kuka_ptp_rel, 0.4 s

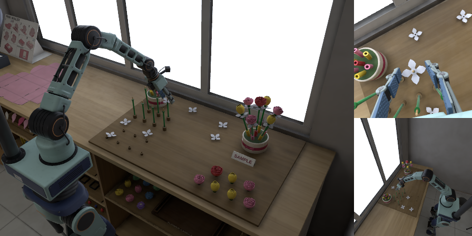R joints -8 45 -14 90 14 20 1, 697 -47 163, 43 -9 -90, -23 -97 -1, 62. Torso joints 430. Base. Camera -507 -971 1152, 65 47 -60, 56 -83 -3

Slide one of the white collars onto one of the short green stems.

GRIP(74.4)
